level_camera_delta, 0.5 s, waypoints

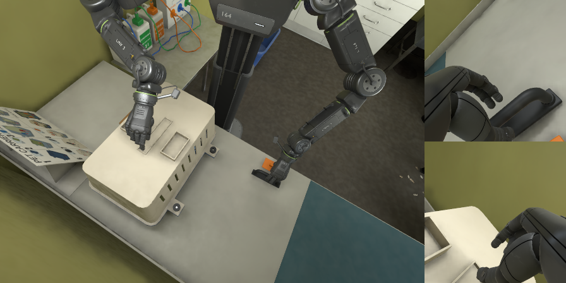R -129 574 274, -5 95 -31, -16 -31 -94, 18, tips 12 18 105, 12 61 105, 6 37 62, -8 34 55, -18 33 50. L 364 845 276, 0 100 1, 47 -1 89, 34, tips 13 -16 104, 20 -63 105, 5 -62 105, -8 -34 56, -18 -33 50. Base. Camera 903, 11 89 45, 99 -12 0

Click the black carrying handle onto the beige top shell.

R500500500500500500499t500499500i500500500m500500500r500500500l500500500 L500506500500500500494t500496500i500504500m500503500r500500500l501500500
